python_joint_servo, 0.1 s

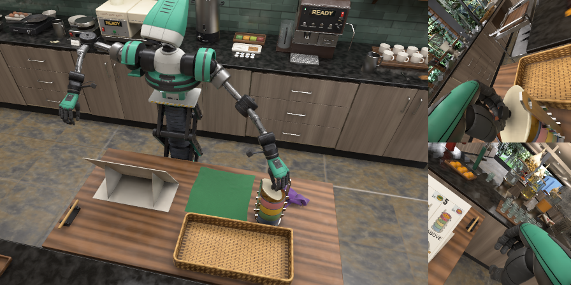R joints 67 111 -70 130 70 -40 34, 400 -402 1137, 18 0 -98, 98 -1 18, 29, tips 15 25 124, 21 69 125, 4 69 125, -12 69 121, -28 71 110. L joints 34 52 -4 64 29 -64 23, 542 637 1041, 6 7 -100, -77 -63 -9, 11, tips 9 -35 123, 21 -64 125, 5 -58 125, -13 -57 121, -26 -58 109. Torso joints 386. Base. Camera 1458 530 2103, -73 -14 -67, -20 98 1
right.servo_j([1.175, 1.930, -1.230, 2.275, 1.218, -0.700, 0.600])
right.gripper.move(0.029)
right.move_thumb(0.015, 0.025, 0.124)
right.move_index(0.021, 0.069, 0.125)
right.move_middle(0.004, 0.069, 0.125)
right.move_ring(-0.012, 0.069, 0.121)
right.move_little(-0.028, 0.071, 0.110)
left.servo_j([0.590, 0.901, -0.066, 1.121, 0.502, -1.112, 0.398])
left.gripper.move(0.011)
left.move_thumb(0.009, -0.035, 0.123)
left.move_index(0.021, -0.064, 0.125)
left.move_middle(0.005, -0.058, 0.125)
left.move_ring(-0.013, -0.057, 0.121)
left.move_little(-0.026, -0.058, 0.109)
torso.move(0.386)
base.move(0.000, 0.000, 0.000)

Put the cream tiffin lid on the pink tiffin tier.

right.servo_j([1.175, 1.925, -1.228, 2.274, 1.215, -0.705, 0.604])
right.move_thumb(0.015, 0.024, 0.124)
right.move_ring(-0.012, 0.070, 0.121)
left.servo_j([0.585, 0.885, -0.070, 1.090, 0.500, -1.078, 0.396])
left.gripper.move(0.000)
left.move_thumb(0.026, -0.066, 0.107)
left.move_index(0.020, -0.036, 0.111)
left.move_middle(0.005, -0.053, 0.122)
left.move_little(-0.029, -0.059, 0.109)
